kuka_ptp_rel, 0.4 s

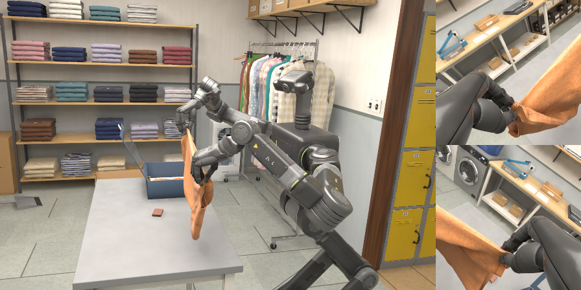R joints 110 47 -67 111 84 -84 55, 462 -124 382, 8 20 -98, 96 24 13, 0, tips 16 41 125, 22 53 127, 8 51 126, -12 47 122, -28 49 109. L joints 80 65 -44 112 89 -79 32, 463 248 315, 3 -28 -96, -95 29 -12, 0, tips 14 -37 124, 22 -51 126, 4 -52 127, -12 -47 122, -27 -49 110. Torso joints 277. Base. Camera 683 1308 713, -23 -94 -26, -97 23 4

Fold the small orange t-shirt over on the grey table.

R: PTP_REL {A1 -1.35, A2 1.69, A3 -0.26, A4 5.12, A5 -0.50, A6 -0.43, A7 3.14}
L: PTP_REL {A1 -3.12, A2 3.46, A3 0.11, A4 5.01, A5 -0.27, A6 2.07, A7 1.71}
